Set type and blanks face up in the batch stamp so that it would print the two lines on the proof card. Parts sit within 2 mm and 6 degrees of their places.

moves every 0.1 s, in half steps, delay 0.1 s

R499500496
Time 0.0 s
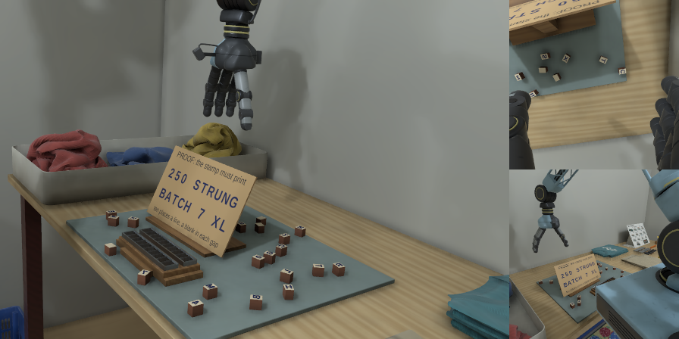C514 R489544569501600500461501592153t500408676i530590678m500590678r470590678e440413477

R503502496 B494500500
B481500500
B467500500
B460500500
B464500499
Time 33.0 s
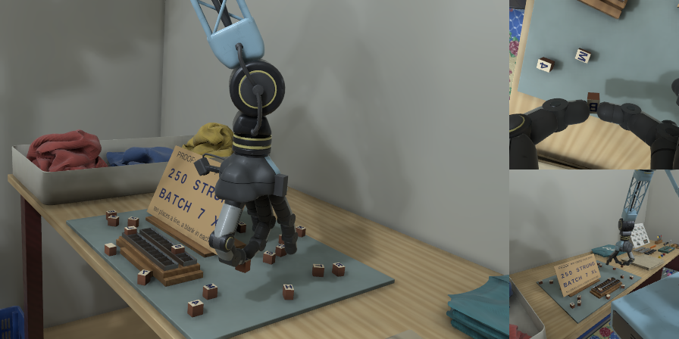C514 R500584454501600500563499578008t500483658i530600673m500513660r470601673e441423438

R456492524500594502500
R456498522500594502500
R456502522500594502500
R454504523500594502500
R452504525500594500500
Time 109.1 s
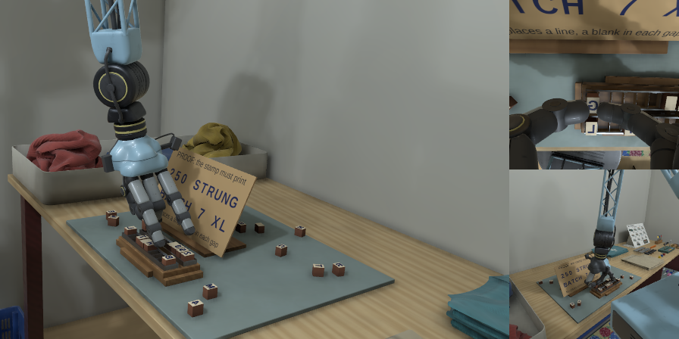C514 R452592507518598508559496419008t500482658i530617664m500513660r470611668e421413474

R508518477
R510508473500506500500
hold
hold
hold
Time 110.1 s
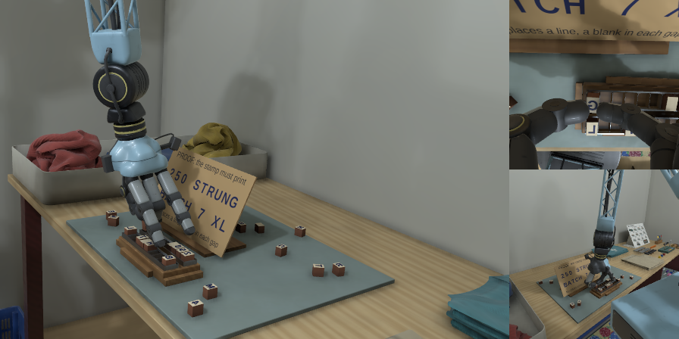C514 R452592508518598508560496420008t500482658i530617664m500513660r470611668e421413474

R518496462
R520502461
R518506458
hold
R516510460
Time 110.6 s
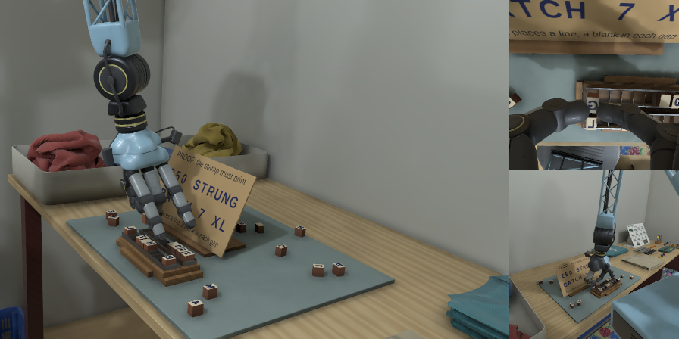C514 R452588508518598508560496420008t500482658i530617664m500513660r470611668e416410475

R516510460500510500500
hold
hold
R518512464501508504500
R515514470504506511500
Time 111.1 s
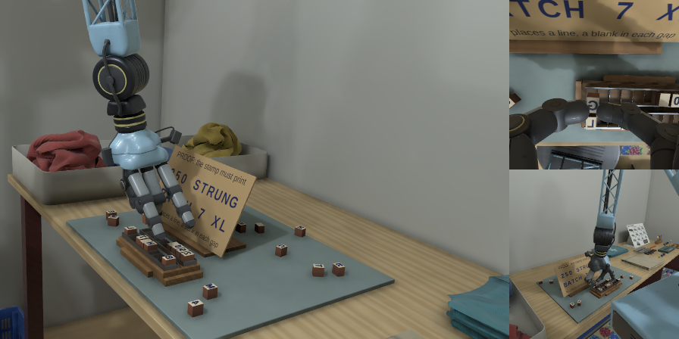C514 R452588507518598508560495420008t500482658i530617664m500513660r470611668e416410475

R511514477508502515500
R509516479506502513500t500503498i500499500m500497499
R507518483503502507500
R504518488
R504518484i500495503m500497499
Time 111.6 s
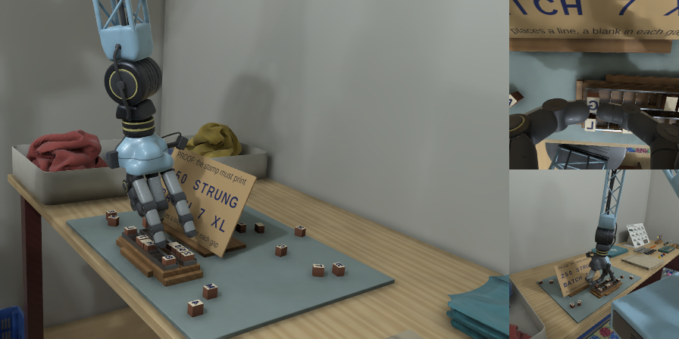C514 R453590507510599512560503420008t500483658i530615664m500513660r470611668e421412471

R504518484502502500500
R504518488
R504518486
R502516488
hold
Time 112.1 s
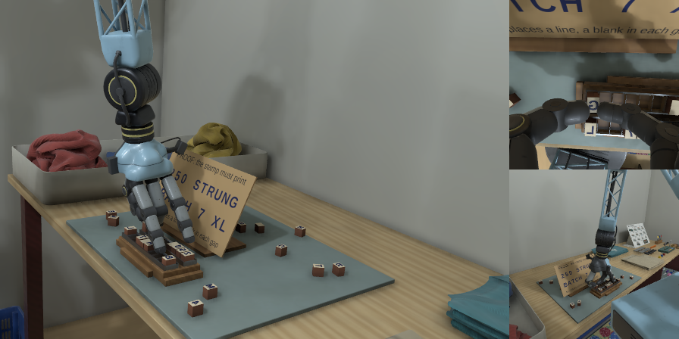C514 R453593507510599512560503420008t500483658i530611667m500513661r470611668e425414469

R504508488
hold
hold
R501508492t500501500m500497499
hold
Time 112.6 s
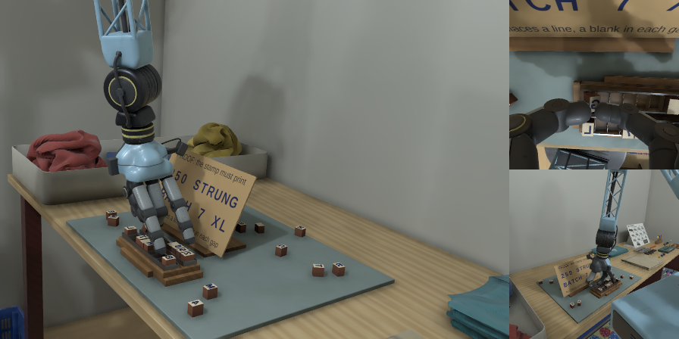C514 R453593506510599512560503420003t500485657i530611667m500511660r470612667e426414468

Rm500498499
R501508490t500501500
R504500488m500499500
R506492485m500499500
R516482476t500501500m500499500
R532478462t500501500m500499500
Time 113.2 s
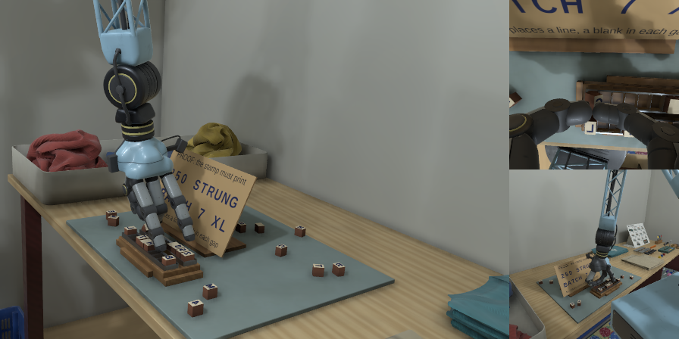C514 R452592507510599512560504420000t500485657i530611667m500508659r470611667e423413469

R561482442498504498500m500499500
R584490424497504495500t500501500
R596498413497502495500m500499500
R601504410495502493500t500501500
R598508414495502491500
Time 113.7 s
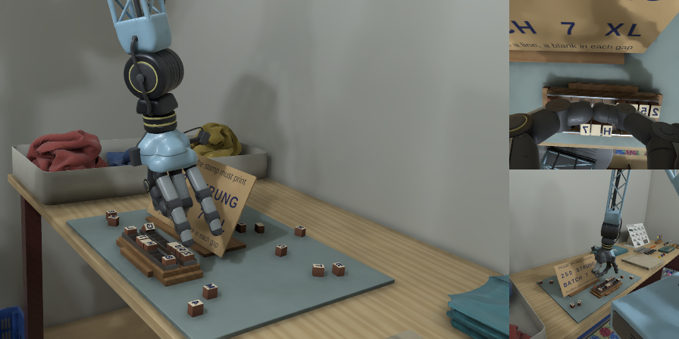C514 R468585495513599511561501421000t500486657i530611667m500508659r470611668e422411465

R597512418495504491500t500501500
R596522415495504491500m500498500
R588532426497500493500
R569544446497500495500t500502499m500498499
R546552462
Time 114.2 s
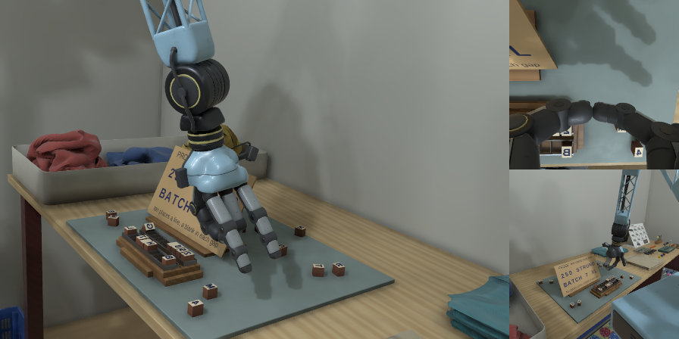C514 R493588474520598507559494420000t500486657i530611667m500507660r470611668e434418456

R525548482
R509536491500500498500
R501522496t500502500
hold
hold
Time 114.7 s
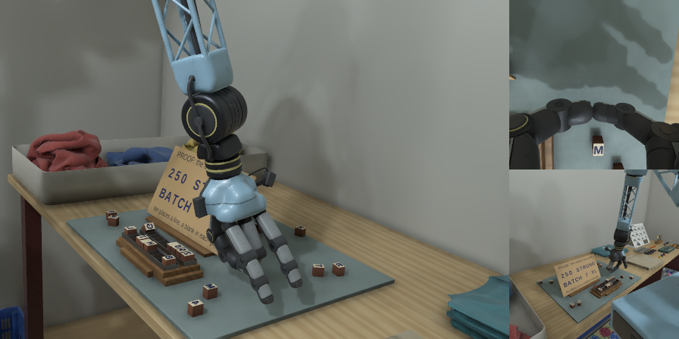C514 R500596469522597506559492420000t500487657i530611667m500507659r470611668e443425450

hold
Rm500498499
R500506498
hold
R500508498
hold
R501508496
hold
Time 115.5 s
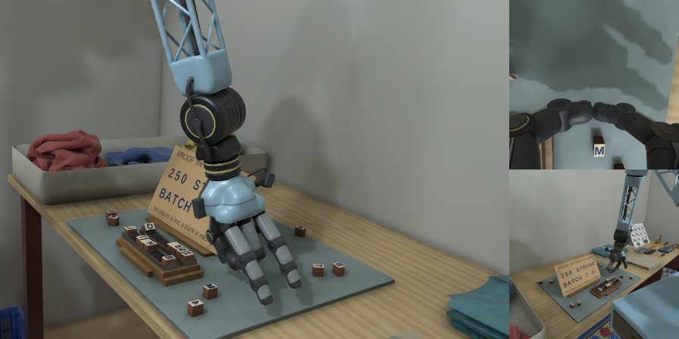C514 R500597469522597506559492420000t500487658i530611667m500507659r470611668e443426450

hold
R500480498500500502500t500500499i500501500m500499499r500501499
R502452498499500504500t500496500i500506496m500505500r500506496
R502418500499500510500t500492500i500511492m500511500r500512491e406440615
R504396501496500516500t500491501i500512490m500512501r500512490e394436615
R504382499493500519500t500493500r500508493
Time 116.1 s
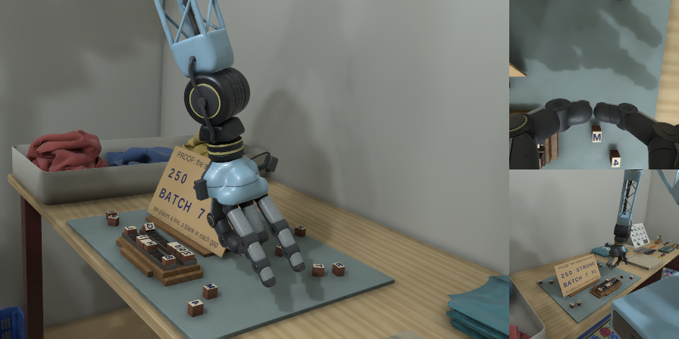C514 R500586469519598506559493420004t500484658i530616664m500512659r470617664e436419455

R506378499492500523500t500496500
R510390498495500521500
R512406498495500518500
R514438498496500514500
R518466501
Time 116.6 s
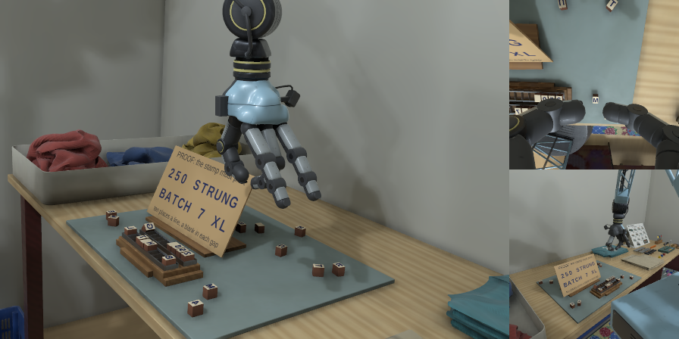C514 R501555469504600503559499420019t500478658i530625657m500520660r470624657e419409464

R520500501497500506500
R516518500
R508520501
R504510499
hold
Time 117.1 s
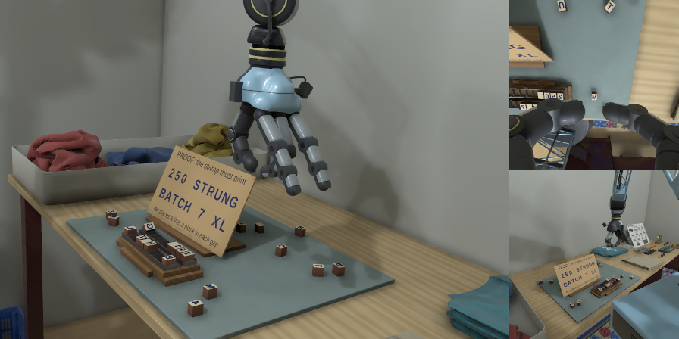C514 R504553470500600501559500420020t500477658i530625656m500520660r470624657e421411466

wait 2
R502504498
hold
R504504499
hold
R504502499
hold
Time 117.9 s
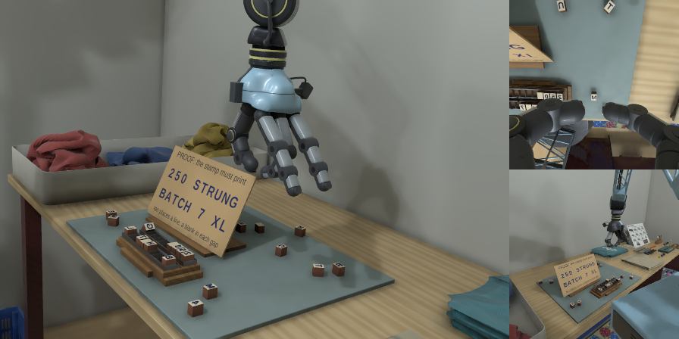C514 R505553470500600501559500420020t500477658i530625656m500520660r470624657e422411466

hold
R497484510498482502500t500499500m500501500
R490464523495462503500
R487450545493440505500
R489450563491422507500
